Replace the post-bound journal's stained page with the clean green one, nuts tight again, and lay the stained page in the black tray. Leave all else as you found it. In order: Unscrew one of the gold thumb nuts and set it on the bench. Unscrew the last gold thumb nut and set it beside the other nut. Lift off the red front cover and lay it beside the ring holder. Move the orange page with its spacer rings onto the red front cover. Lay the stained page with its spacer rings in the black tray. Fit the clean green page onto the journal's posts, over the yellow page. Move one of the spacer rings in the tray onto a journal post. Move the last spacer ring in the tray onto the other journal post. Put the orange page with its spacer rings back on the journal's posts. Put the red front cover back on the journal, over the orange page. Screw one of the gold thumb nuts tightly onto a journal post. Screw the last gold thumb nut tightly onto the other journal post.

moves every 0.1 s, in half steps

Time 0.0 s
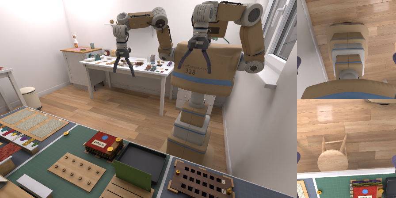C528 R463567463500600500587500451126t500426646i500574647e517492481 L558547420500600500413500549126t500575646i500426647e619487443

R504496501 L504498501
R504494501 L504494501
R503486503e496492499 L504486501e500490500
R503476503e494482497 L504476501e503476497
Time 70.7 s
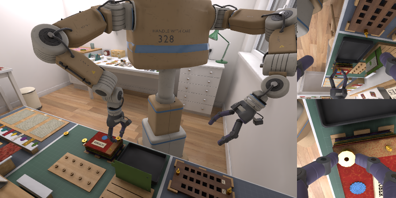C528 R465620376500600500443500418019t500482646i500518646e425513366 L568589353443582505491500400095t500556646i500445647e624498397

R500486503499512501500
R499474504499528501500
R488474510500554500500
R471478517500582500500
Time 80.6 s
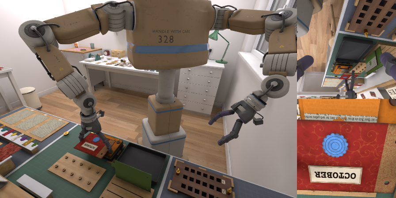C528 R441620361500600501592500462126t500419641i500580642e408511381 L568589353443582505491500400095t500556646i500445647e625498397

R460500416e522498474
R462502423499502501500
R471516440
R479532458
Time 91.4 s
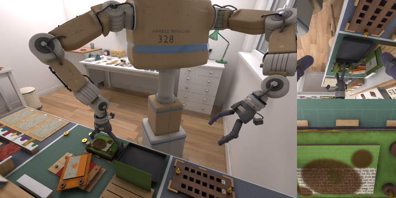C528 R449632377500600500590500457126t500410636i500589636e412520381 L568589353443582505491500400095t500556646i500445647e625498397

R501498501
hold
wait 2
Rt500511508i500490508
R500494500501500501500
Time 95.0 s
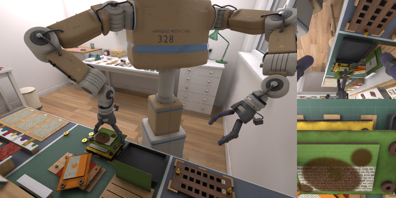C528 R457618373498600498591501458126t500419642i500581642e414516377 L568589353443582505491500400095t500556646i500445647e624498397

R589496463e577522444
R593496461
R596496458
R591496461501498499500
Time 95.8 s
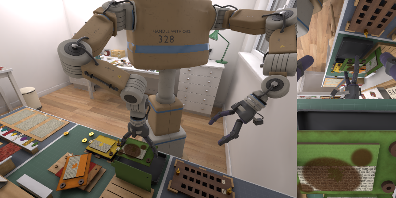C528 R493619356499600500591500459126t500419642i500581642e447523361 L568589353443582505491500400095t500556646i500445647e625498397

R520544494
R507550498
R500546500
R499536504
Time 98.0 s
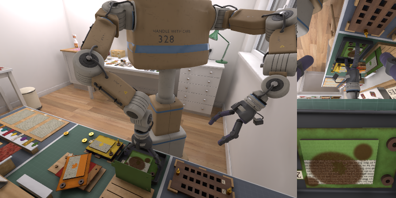C528 R495633355500600499591500459126t500415639i500584640e452530363 L568589353443582505491500400095t500556646i500445647e625498397

R500458497493500502500i500501500
R498454493485500508500i500501500
R495460485469500515500t500501501
R495468479454498520500
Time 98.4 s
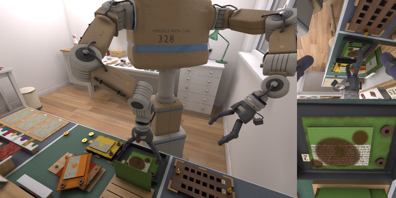C528 R494624353494599487591500459126t500413638i500586639e452526361 L568589353443582505491500400095t500556646i500445647e624498397

R493474475446498523500e565512498
R493480472446500523500e592510501
R493492466446500523500e608514513
R490502461444498525500e617526533
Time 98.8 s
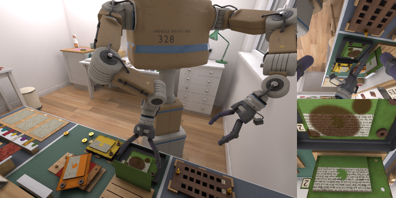C528 R492620345479584451592499460126t500414639i500586639e469529362 L568589353443582505491500400095t500556646i500445647e625498397

R489510459444498525500e621536552
R491514456446498523500
R495510465457498517500
R492506479469500512500e523544552
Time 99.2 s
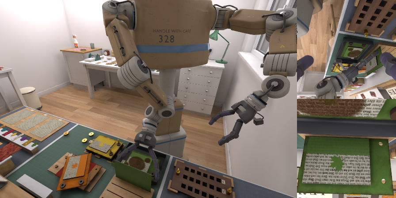C528 R490623335468556424592500462126t500414639i500586639e488538374 L568589353443582505491499400095t500556646i500445647e624498397

R493502490483500506500
R496500499
hold
hold
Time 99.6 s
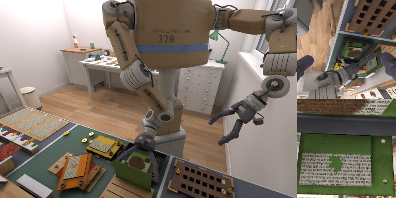C528 R489623334467550420592500462126t500414639i500586639e489542378 L568589353443582505491500400095t500556646i500445647e624498397

R497500497t500496497i500504497
R493506490501502501500
R489510482e484500491
R488512478500500500500e478500488
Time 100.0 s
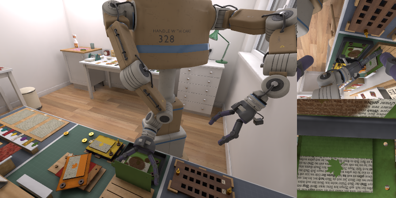C528 R489625332466550420592500461126t500410636i500589637e488542377 L568589353443582505491500400095t500556646i500445647e624498397

R489510479e484500491
R492508485e490498493
R496502493
R497498500
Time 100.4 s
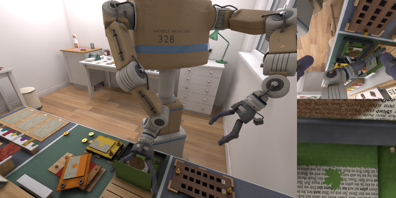C528 R487627327466550420592500461126t500410636i500590637e485542376 L568589353443582505491500400095t500556646i500445647e625498397

hold
hold
Rt500506504i500494504
Rt500512508i500488508
R499494501t500512508i500488508
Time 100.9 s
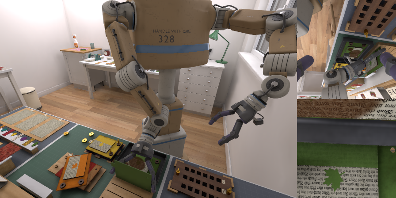C528 R487628327466550420592500461126t500415639i500585639e485542376 L568589353443582505491500400095t500556646i500445647e625498397

Rt500501501i500496502
Rt500508503i500483506
Rt500518506i500467509
Rt500525508i500461509
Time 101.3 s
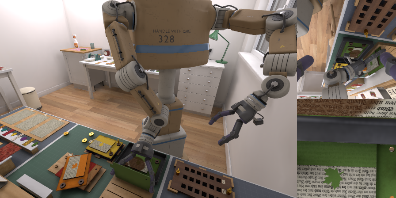C528 R486627327466550420592500461126t500417641i500581642e485542375 L568589353443582505491500400095t500556646i500445647e625498397

hold
Rt500526508i500461509
hold
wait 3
R499494501e488498495
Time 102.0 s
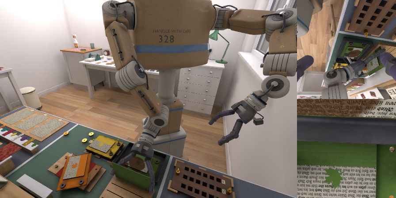C528 R487627327466550420592500461126t500419642i500580642e485542375 L568589353443582505491500400095t500556646i500445647e625498397

R499488501e483496489
R497480503e483494486
R497472500e482492484
R499468501e477492484
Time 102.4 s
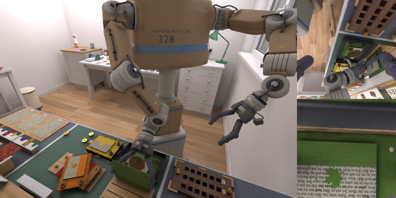C528 R486623327466550420592500461126t500419642i500580642e481541373 L568589353443582505491500400095t500556646i500445647e625498397

R499468501501500499500e471492484
R497474509514500494500e460484476
R499480516527500489500e448474468
R502482518531500488500e451466468
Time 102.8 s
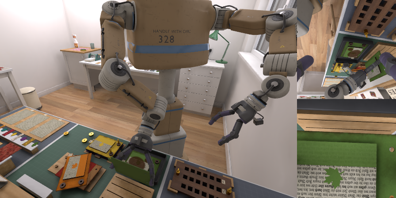C528 R486619329469560426592500461126t500419642i500580642e471538368 L568589353443582505491500400095t500556646i500445647e625498397

R502484518534500488500e459460467
R504486520534500488500e463454466
R502486521535500486500e462452470
R501484523535502486500
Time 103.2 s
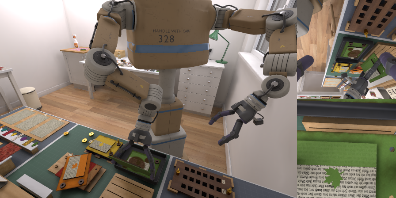C528 R487617333477581446592500461126t500419642i500580642e462529362 L568589353443582505491500400095t500556646i500445647e625498397

R499486521535500486500
R498488520535500486500
R495490520535500486500
R491492524535500486500
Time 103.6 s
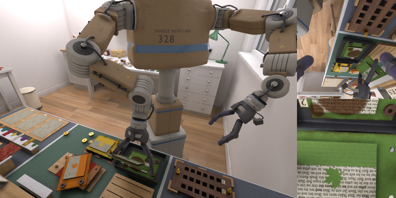C528 R487615337485593465592500461126t500419642i500580642e452522359 L568589353443582505491500400095t500556646i500445647e625498397

R488492524535500486500
R482496525535500486500
R478498526535500486500
R480498528535500486500
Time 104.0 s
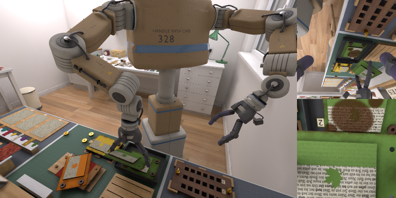C528 R483615344497600493592500462126t500419642i500580642e441518360 L568589353443582505491500400095t500556646i500445647e625498397

R480498528534500488500
R478498526534500488500
R476498529535500486500
R469498531533500485500
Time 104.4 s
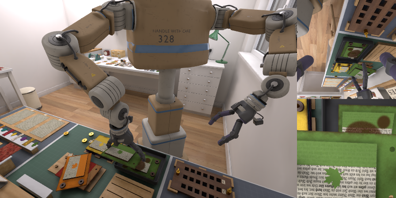C528 R479615349506599516592501462126t500419642i500580642e436517362 L568589353443582505491500400095t500556646i500445647e625498397

R457500534531500488500
R438502540525500491500
R422502545518500492500
R414504545513500495500
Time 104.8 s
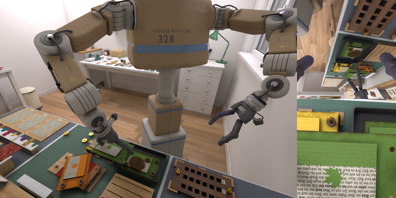C528 R464616359515593535592500462126t500419642i500580642e428517366 L568589353443582505491500400095t500556646i500445647e625498397

R415504544511500497500
R426504538508500497500
R443502529507500498500
R460500523
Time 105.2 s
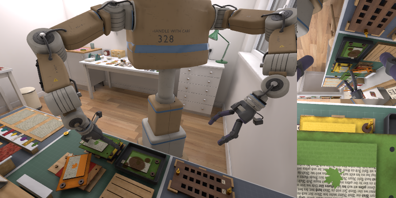C528 R449618366517590540592500462126t500419642i500580642e419516372 L568589353443582505491500400095t500556646i500445647e625498397

R477498516503500500500
R489496509
hold
hold
hold
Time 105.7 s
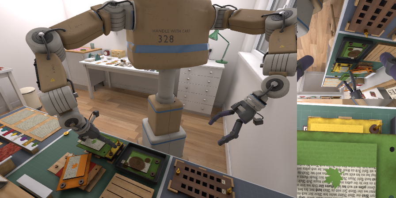C528 R447618367517590541592500462126t500419642i500580642e418516373 L568589353443582505491500400095t500556646i500445647e625498397

hold
hold
R503498503
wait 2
R502496504
Rt500527508i500462509
R502496504
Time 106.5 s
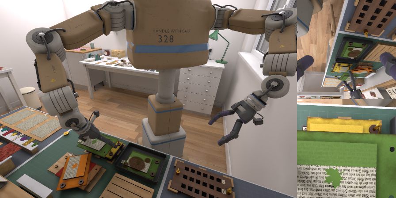C528 R447618368517590541592500462126t500419642i500580642e418516373 L568589353443582505491500400095t500556646i500445647e625498397

R503500514
R508506527
R510510539497500500500
R510510545
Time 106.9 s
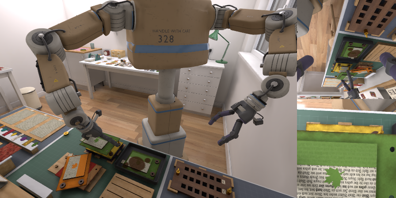C528 R448620372517590541592500462126t500419642i500581642e416517375 L568589353443582505491500400095t500556646i500445647e625498397

R508508538497500500500
R508506527
R505502515
hold
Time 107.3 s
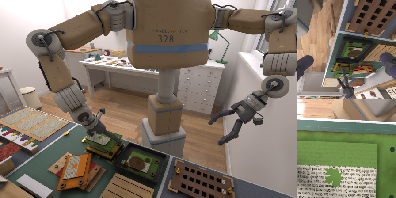C528 R450622378517590540592500462126t500419642i500581642e414517377 L568589353443582505491500400095t500556646i500445647e625498397

hold
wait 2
R501498501499500501500
R500500500
R500502503
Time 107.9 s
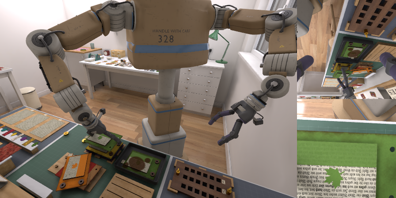C528 R450622378516591539592500462126t500419642i500581642e414517377 L568589353443582505491500400095t500556646i500445647e625498397

R500504503
R501506501
R500506503
R502506504
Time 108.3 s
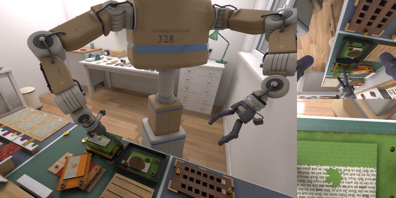C528 R449624378516591539592500462126t500419642i500581642e415519377 L568589353443582505491500400095t500556646i500445647e625498397

R502506504
R500508503
R500508503
R501506501
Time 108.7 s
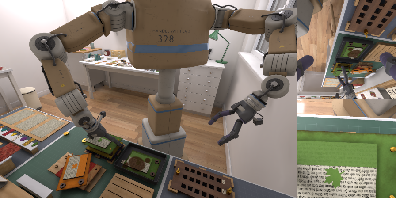C528 R449626378516590539592500462126t500419642i500581642e416520377 L568589353443582505491500400095t500556646i500445647e625498397

R501506501
R503506503
R502506504
R500506503
